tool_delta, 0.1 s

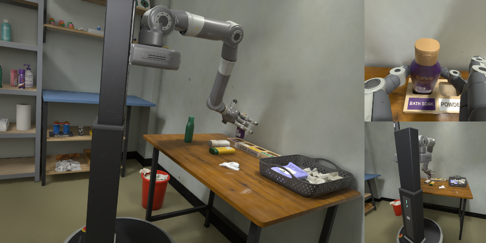R 421 265 1553, 77 45 45, 51 -1 -86, 57, tips 0 -42 176, 30 102 174, 0 38 177, -30 95 176. Base. Camera 1162, 3 19 98, 99 -13 0

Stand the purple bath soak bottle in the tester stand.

R499497509500501500485t500520495i500506496m500470492r500500500 B500500500
